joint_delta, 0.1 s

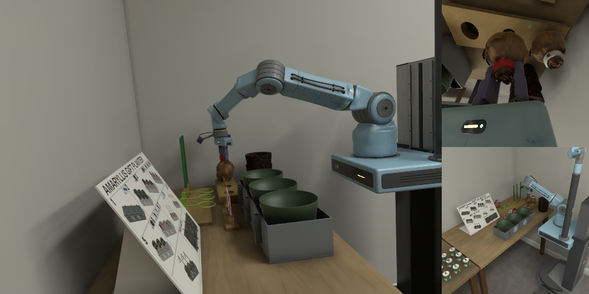R joints -9 67 -62 82 38 80 75, 618 -226 165, 0 0 -100, 36 -93 0, 33. Torso joints 580. Base. Camera 684 1058 369, -5 -99 -12, -99 6 -9

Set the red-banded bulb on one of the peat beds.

R500497499499496503500494 B500500500
